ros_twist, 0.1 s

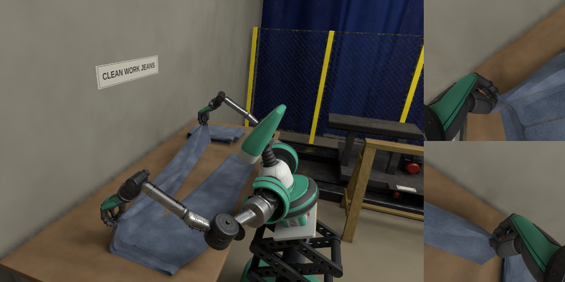R 653 -411 995, 0 0 -100, 100 -10 0, 0, tips 17 45 121, 16 61 125, 5 58 125, -13 54 122, -27 56 110. L 629 521 916, 0 0 -100, -99 -10 0, 0, tips 14 -52 119, 24 -57 125, 4 -58 125, -13 -52 121, -27 -54 109. Base. Camera 14 1230 1620, 31 -87 -39, -94 -35 4

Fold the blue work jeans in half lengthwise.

right_twist: {linear: {x: 0.000, y: 0.000, z: 0.000}, angular: {x: 0.00, y: 0.00, z: 0.00}}
right_gripper: {position: 0.000}
right_thumb: {thumb_x: 0.000, thumb_y: 0.000, thumb_z: 0.000}
right_index: {index_x: 0.000, index_y: 0.000, index_z: 0.000}
right_middle: {middle_x: 0.000, middle_y: 0.000, middle_z: 0.000}
right_ring: {ring_x: 0.000, ring_y: 0.000, ring_z: 0.000}
right_little: {little_x: 0.000, little_y: 0.000, little_z: 0.000}
left_twist: {linear: {x: 0.000, y: 0.000, z: 0.000}, angular: {x: 0.00, y: 0.00, z: 0.00}}
left_gripper: {position: 0.000}
left_thumb: {thumb_x: 0.000, thumb_y: 0.000, thumb_z: 0.000}
left_index: {index_x: 0.000, index_y: 0.000, index_z: 0.000}
left_middle: {middle_x: 0.000, middle_y: 0.000, middle_z: 0.000}
left_ring: {ring_x: 0.000, ring_y: 0.000, ring_z: 0.000}
left_little: {little_x: 0.000, little_y: 0.000, little_z: 0.000}
cmd_vel: {linear: {x: -0.053, y: -0.001}, angular: {z: 0.00}}
